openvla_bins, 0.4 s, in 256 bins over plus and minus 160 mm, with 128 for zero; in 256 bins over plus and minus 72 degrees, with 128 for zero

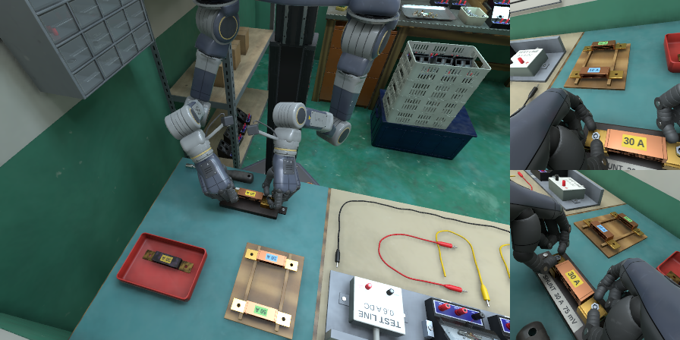R -59 64 723, 36 51 78, 29 73 -62, 4, tips 17 33 106, 18 61 108, 6 43 71, -10 41 61, -21 39 55. L 35 83 706, -36 68 64, -29 -73 62, 4, tips 17 -33 106, 18 -61 108, 6 -42 71, -10 -40 63, -22 -40 56. Base. Camera 633, 0 -64 -77

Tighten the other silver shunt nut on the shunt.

128 128 128 128 128 128 0 128 131 128 128 124 128 128 128 130 128 127 131 128 128 131 128 128 128 128 128 128 0 128 124 128 129 133 128 128 127 130 128 128 130 128 128 129 128 128 128
